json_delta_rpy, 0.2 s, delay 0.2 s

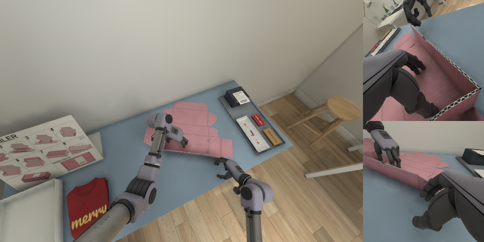R 386 -165 40, -2 52 -85, 98 19 9, 44, tips 15 17 125, 23 77 125, 5 76 125, -11 40 66, -27 38 59. L 511 80 17, -4 0 -100, 9 100 0, 82, tips 15 2 124, 25 -96 125, 5 -94 124, -11 -40 66, -27 -38 59. Base. Camera 227 9 794, 49 7 -87, 14 -99 0

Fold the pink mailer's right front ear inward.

{"right": {"position": {"x": 21.3, "y": 0.6, "z": -0.8}}, "left": {"position": {"x": -1.8, "y": -1.8, "z": 1.9}, "grip": 0.90}}
